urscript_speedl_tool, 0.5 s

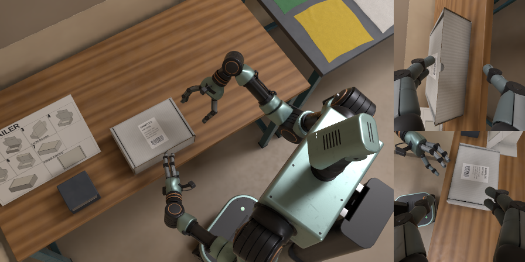R 81 1443 668, -51 77 -39, -69 -9 72, 90, tips 0 -54 146, 12 52 147, -12 53 147. L 5 1606 497, -3 44 90, 30 86 -41, 91, tips 0 51 146, 12 -50 147, -12 -63 144. Base. Camera 2476, 6 93 37, 100 -6 0

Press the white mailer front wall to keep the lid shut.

speedl(in_tool([0.000, 0.000, 0.000, 0.00, 0.00, 0.00]), a=5) # right
rq_move(72) # right
set_thumb([0.000, 0.000, 0.000]) # right
set_index([0.000, 0.000, 0.000]) # right
set_middle([0.000, 0.000, 0.000]) # right
speedl(in_tool([-0.014, -0.062, -0.118, -0.35, -0.13, -0.33]), a=5) # left
rq_move(71) # left
set_thumb([0.000, 0.000, 0.000]) # left
set_index([0.000, 0.000, 0.000]) # left
set_middle([0.000, 0.008, 0.003]) # left
set_base([0.000, 0.000, 0.000])
